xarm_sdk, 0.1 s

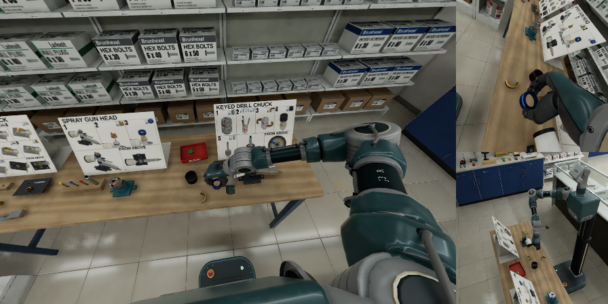R 432 -5 102, 0 0 -100, 41 91 0, 37, tips 15 18 124, 24 70 125, 6 71 125, -10 41 58, -21 41 52. Base. Head -8 52. Camera 128 -14 710, 61 -8 -79, -14 -99 0
arm.set_servo_cartesian([431.7, -4.9, 102.2, -179.9, -0.3, 155.8])
arm.set_gripper_position(331)
arm.move_thumb(14.8, 18.4, 124.0)
arm.move_index(23.9, 70.5, 125.1)
arm.move_middle(6.4, 70.9, 124.7)
arm.move_ring(-9.6, 40.6, 57.5)
arm.move_little(-21.5, 40.5, 52.2)
base.move(0.0, 0.0, 0.0)
head.move(-8.0, 52.1)

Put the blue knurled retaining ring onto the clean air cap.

arm.set_servo_cartesian([435.2, -12.4, 124.9, -179.9, -0.3, 168.3])
arm.set_gripper_position(194)
arm.move_thumb(18.1, 59.2, 109.1)
arm.move_index(21.5, 49.7, 119.1)
arm.move_middle(5.0, 50.9, 116.8)
arm.move_ring(-9.7, 40.8, 57.3)
arm.move_little(-21.4, 41.1, 51.6)
